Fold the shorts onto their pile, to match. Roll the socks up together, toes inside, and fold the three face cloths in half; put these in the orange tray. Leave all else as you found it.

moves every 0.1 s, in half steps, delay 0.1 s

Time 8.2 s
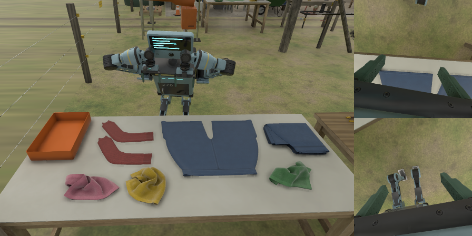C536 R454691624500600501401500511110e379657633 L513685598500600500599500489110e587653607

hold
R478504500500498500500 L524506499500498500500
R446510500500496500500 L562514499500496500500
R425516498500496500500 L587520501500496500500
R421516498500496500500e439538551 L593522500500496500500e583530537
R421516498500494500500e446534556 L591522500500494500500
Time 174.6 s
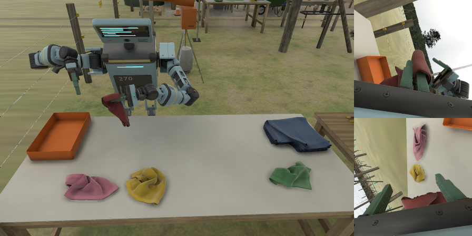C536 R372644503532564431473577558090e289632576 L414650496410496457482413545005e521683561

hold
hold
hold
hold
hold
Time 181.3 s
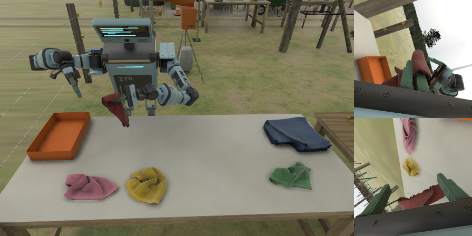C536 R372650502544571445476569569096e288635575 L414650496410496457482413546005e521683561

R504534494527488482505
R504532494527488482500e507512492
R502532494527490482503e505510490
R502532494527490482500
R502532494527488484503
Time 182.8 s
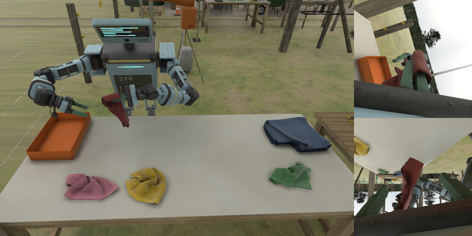C536 R378676502584549523465518592110e299652560 L414650496410496457482413546005e521683561

R519530517523480482500
R517532515523480482500e536530472
R515532515521480481500
R515530513522480479500
R517530513522478479500
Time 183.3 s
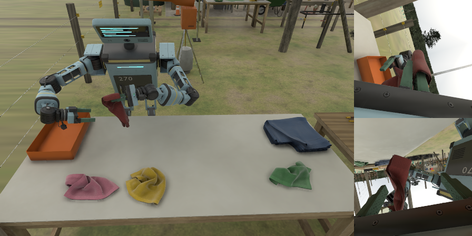C536 R383686507584523549448506585110e310664552 L414650496410496457482413546005e521683561

R517530513521478481500
R515530515523480482500
R513528513521482483500
R507518509513488489500
R504504502
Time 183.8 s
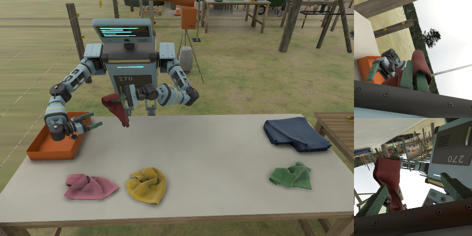C536 R387693510576500565435500576110e324674547 L414650495410496457482413546005e521683561

hold
hold
hold
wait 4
L494496506500502500500e504488496
L483490517500506500500e505476492
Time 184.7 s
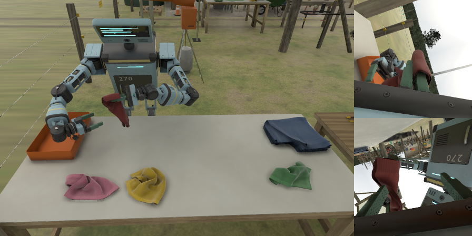C536 R387693510576500565435500576110e324674546 L414650496410496457482413546005e521683561

L472484530500510500500e505466488
L463482541500512500500e507458484
L458484549502514500500e509448483
L460486557502516500500e509440485
L464488562500516500500e511434487
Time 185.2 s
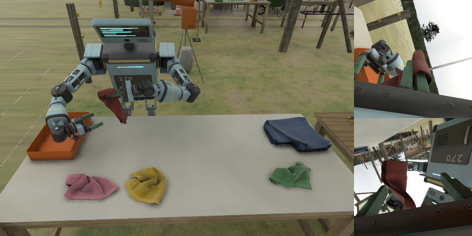C536 R387693510576500565435500576110e324673546 L405646506406497467487413547005e523670557

L468496562498516500500e515432491
L476504560500516500500e514432495
L484508557500514500500e514432499
L493510544500510500500e510438503
L500508530e510446503
